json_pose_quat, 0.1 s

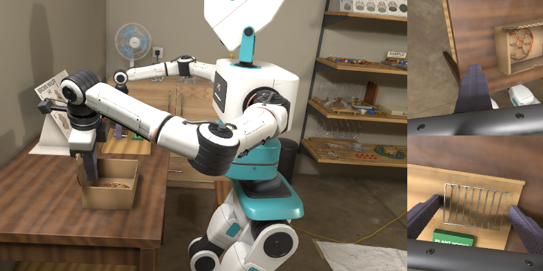R 490 -518 22, -1 0 -100, -2 -100 0, 121. L 501 274 187, -2 -34 -94, -5 -94 34, 0. Base. Camera 371 1118 604, -16 -93 -33, -99 14 9
{"right": {"position": [0.490, -0.518, 0.022], "rotation": [0.001, 1.000, -0.012, -0.003], "gripper": 0.121}, "left": {"position": [0.501, 0.274, 0.187], "rotation": [0.173, 0.985, -0.027, -0.005], "gripper": 0.000}, "base": [0.000, 0.000, 0.000]}

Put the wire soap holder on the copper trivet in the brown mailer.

{"right": {"position": [0.490, -0.517, 0.022], "rotation": [0.000, 1.000, -0.012, 0.002], "gripper": 0.094}}
